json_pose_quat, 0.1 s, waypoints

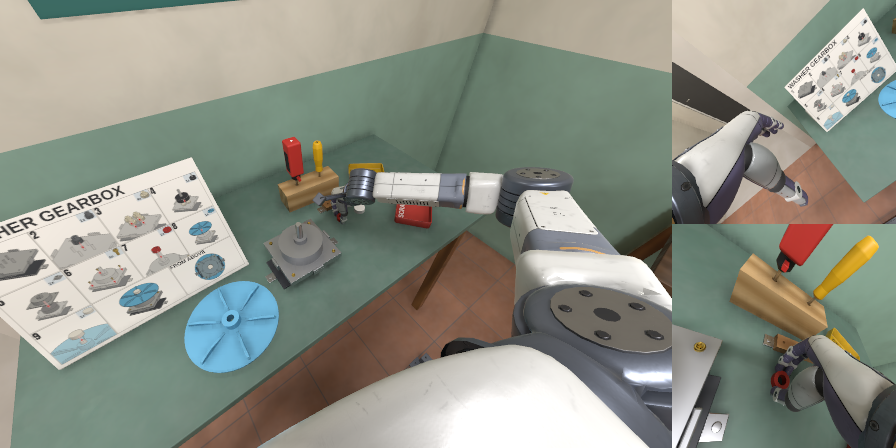R 603 -310 16, 0 0 -100, 99 -16 0, 22, tips 15 26 125, 24 62 126, 6 65 125, -10 43 56, -22 42 51. L 329 464 387, 0 0 -100, -100 0 0, 96, tips 15 12 123, 21 -106 124, 4 -106 125, -13 -107 122, -28 -104 102. Base. Head -28 48. Camera 119 -37 594, 59 -31 -74, -47 -88 0
{"right": {"position": [0.603, -0.310, 0.016], "rotation": [0.001, 0.763, 0.646, 0.001], "gripper": 0.022, "thumb": [0.015, 0.026, 0.125], "index": [0.024, 0.062, 0.126], "middle": [0.006, 0.065, 0.125], "ring": [-0.010, 0.043, 0.056], "little": [-0.022, 0.042, 0.051]}, "left": {"position": [0.329, 0.464, 0.387], "rotation": [0.000, -0.707, 0.707, 0.000], "gripper": 0.096, "thumb": [0.015, 0.012, 0.123], "index": [0.021, -0.106, 0.124], "middle": [0.004, -0.106, 0.125], "ring": [-0.013, -0.107, 0.122], "little": [-0.028, -0.104, 0.102]}, "base": [0.000, 0.000, 0.000], "head": [-0.489, 0.840]}

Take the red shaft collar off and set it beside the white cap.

{"right": {"rotation": [0.002, 0.759, 0.651, 0.001], "gripper": 0.028, "thumb": [0.015, 0.022, 0.125], "index": [0.024, 0.066, 0.126], "middle": [0.006, 0.069, 0.125], "ring": [-0.011, 0.042, 0.056], "little": [-0.021, 0.041, 0.051]}, "base": [0.000, 0.000, 0.001], "head": [-0.487, 0.840]}
